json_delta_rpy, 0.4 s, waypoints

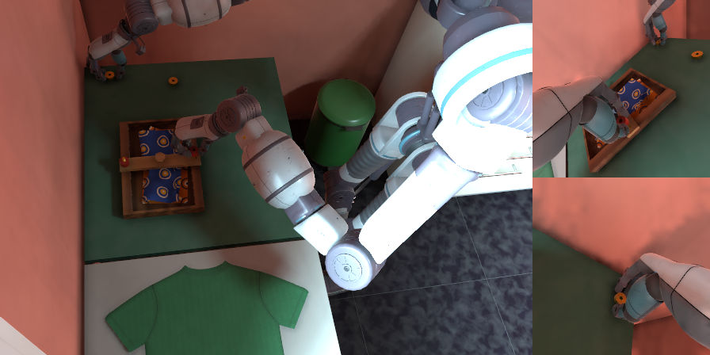R 786 -430 21, 0 1 -100, 100 -8 0, 26, tips 21 34 154, 34 80 155, 9 81 154. L 557 -81 89, 0 0 -100, -97 25 0, 13, tips 21 -39 153, 34 -72 155, 8 -72 155. Base. Camera 619 727 1349, -17 -48 -86, -98 16 11

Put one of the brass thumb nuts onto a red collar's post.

{"right": {"position": {"x": 0.7, "y": 0.0, "z": -0.8}, "rotation": {"roll": 0.0, "pitch": -0.1, "yaw": 0.0}, "grip": 0.05, "thumb": {"thumb_x": 0.0, "thumb_y": 6.7, "thumb_z": -0.9}, "index": {"index_x": -0.8, "index_y": -5.0, "index_z": -0.7}, "middle": {"middle_x": 0.0, "middle_y": -3.6, "middle_z": 0.2}}, "left": {"position": {"x": -0.8, "y": -0.4, "z": -3.7}, "rotation": {"roll": -0.3, "pitch": -0.2, "yaw": 0.0}, "grip": 0.00, "thumb": {"thumb_x": 0.6, "thumb_y": -18.8, "thumb_z": -5.9}, "index": {"index_x": -2.0, "index_y": 9.7, "index_z": -2.9}, "middle": {"middle_x": 0.4, "middle_y": 9.9, "middle_z": -4.2}}, "base": {"forward": -0.8, "left": 0.2, "turn_left": 0.0}}
